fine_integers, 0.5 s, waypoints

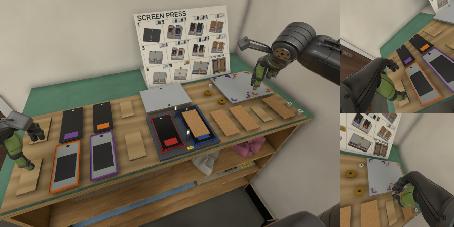R 460 -473 109, 0 -1 -100, 77 -64 1, 6, tips 15 36 124, 24 57 125, 7 59 125, -10 42 56, -22 42 51. L 417 222 106, 0 0 -100, -100 0 0, 70, tips 15 -4 124, 24 -89 125, 7 -89 125, -10 -41 66, -22 -39 60. Base. Head -19 46. Camera 97 -27 466, 66 -22 -72, -32 -95 0
46028,-47320,10914,28389,13309,-11,635,1510,3638,12396,2365,5691,12522,655,5855,12492,-1000,4195,5621,-2188,4220,5099,41695,22166,10621,-22171,22209,56,6991,1498,-417,12437,2413,-8901,12533,668,-8916,12525,-1024,-4066,6563,-2173,-3927,5952,0,0,0,-3297,8015

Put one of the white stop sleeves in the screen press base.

47394,-27303,10901,24533,19541,-32,0,1711,5009,11881,2192,4919,12246,621,5168,12195,-1044,4144,5689,-2153,4222,5080,41720,22195,10603,-22172,22212,46,6961,1500,-467,12439,2414,-8881,12534,670,-8901,12525,-1026,-4064,6567,-2149,-3938,5955,6,-17,3,-3291,8013
